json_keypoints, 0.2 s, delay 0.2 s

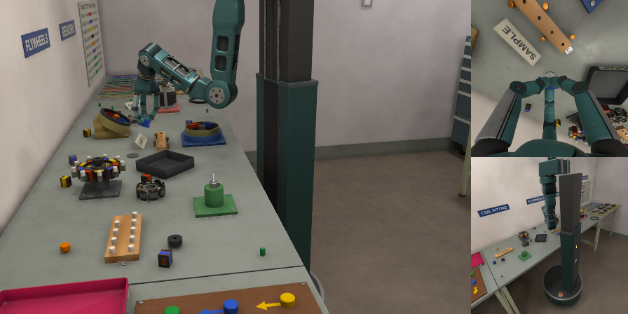R 308 -249 905, 11 -2 -99, 2 100 -2, 4, tips 0 -7 152, 6 4 152, -14 8 152. Base. Camera 623 1319 1321, -37 -87 -34, -92 40 -2
{"arm": {"points": [295.5, -246.4, 1024.7, 308.1, -260.8, 905.6, 308.5, -237.1, 905.1], "thumb": [0.0, -6.9, 151.9], "index": [6.4, 3.7, 151.8], "middle": [-13.9, 8.0, 152.5]}, "base": [0.0, 0.0, 0.000]}

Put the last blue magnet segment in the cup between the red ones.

{"arm": {"points": [218.2, -281.5, 1014.2, 228.7, -294.0, 894.9, 235.4, -275.1, 895.2], "thumb": [0.0, 0.3, 147.4], "index": [-3.9, -1.9, 145.5], "middle": [-1.9, 1.6, 145.9]}}
